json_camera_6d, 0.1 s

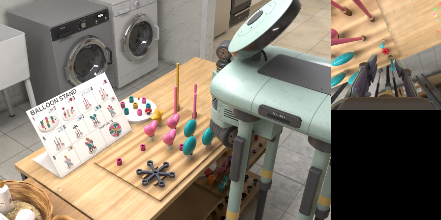R 252 -44 1733, 0 84 54, 90 -24 37, 46. Base. Camera 1068, -1 -84 -54
{"arm": {"position": [0.252, -0.044, 1.733], "rotation": [-0.439, -0.483, 0.757, 0.898, -0.237, 0.369], "gripper": 0.046}, "base": [0.000, 0.000, 0.000]}

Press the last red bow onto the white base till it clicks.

{"arm": {"position": [0.251, 0.001, 1.761], "rotation": [-0.440, -0.483, 0.757, 0.898, -0.241, 0.368], "gripper": 0.046}, "base": [0.000, 0.000, 0.000]}
